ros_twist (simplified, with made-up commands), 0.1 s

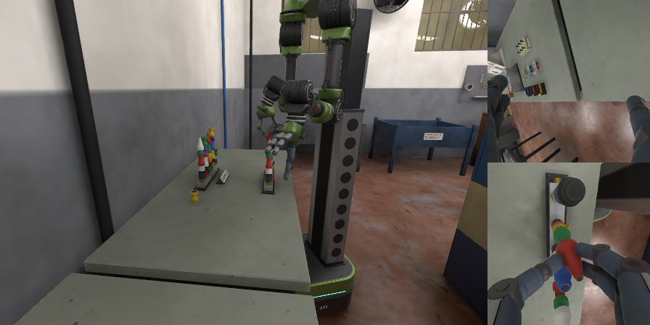R 279 35 238, -17 4 -98, -97 18 18, 12, tips 0 -14 144, 12 15 146, -12 14 147. L 405 523 242, 52 49 -70, -51 -47 -72, 126, tips 0 75 145, 12 -74 147, -12 -74 147. Base. Camera 661 1187 462, -20 -93 -29, -98 21 0

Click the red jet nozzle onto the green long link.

right_twist: {linear: {x: 0.005, y: -0.003, z: -0.036}, angular: {x: 0.07, y: 0.04, z: 0.00}}
right_gripper: {position: 0.000}
right_thumb: {thumb_x: 0.000, thumb_y: 0.000, thumb_z: 0.000}
right_index: {index_x: 0.000, index_y: 0.000, index_z: 0.000}
right_middle: {middle_x: 0.000, middle_y: 0.000, middle_z: 0.000}
left_twist: {linear: {x: 0.000, y: 0.000, z: 0.000}, angular: {x: 0.00, y: 0.00, z: 0.00}}
left_gripper: {position: 0.126}
left_thumb: {thumb_x: 0.000, thumb_y: 0.000, thumb_z: 0.000}
left_index: {index_x: 0.000, index_y: 0.000, index_z: 0.000}
left_middle: {middle_x: 0.000, middle_y: 0.000, middle_z: 0.000}
cmd_vel: {linear: {x: 0.000, y: 0.000}, angular: {z: 0.00}}
